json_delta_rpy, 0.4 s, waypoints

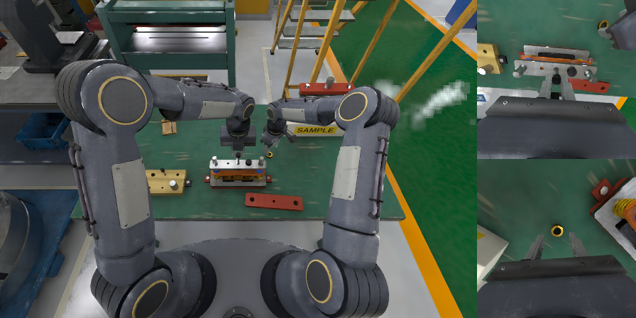R 573 -143 60, 0 0 -100, -71 71 0, 51. L 454 1 188, 0 0 -100, 0 -100 0, 17. Base. Head 0 56. Camera 44 -1 766, 56 0 -83, 0 -100 0

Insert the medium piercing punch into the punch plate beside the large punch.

{"right": {"position": {"x": 0.5, "y": -0.2, "z": -0.4}}, "left": {"position": {"x": 0.5, "y": 0.5, "z": -3.8}, "rotation": {"roll": 0.0, "pitch": 0.2, "yaw": 0.0}, "grip": 0.00}, "base": {"forward": 0.2, "left": -0.1, "turn_left": 0.0}}
